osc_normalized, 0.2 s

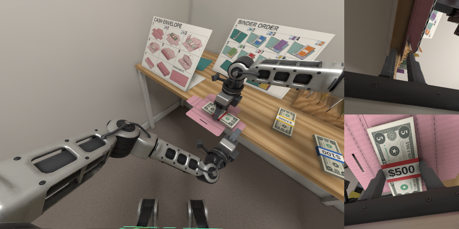R 481 -208 802, 0 0 -100, 69 -72 0, 65. L 386 -254 780, 71 -70 0, 0 0 100, 22. Base. Camera 118 1 1200, 66 1 -75, 2 -100 0

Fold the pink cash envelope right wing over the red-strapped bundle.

[0.080, 0.069, 0.000, 0.001, -0.003, 0.028, -0.02, 0.000, 0.000, 0.000, 0.000, 0.000, 0.000, 0.61, 0.000, 0.000, 0.000]
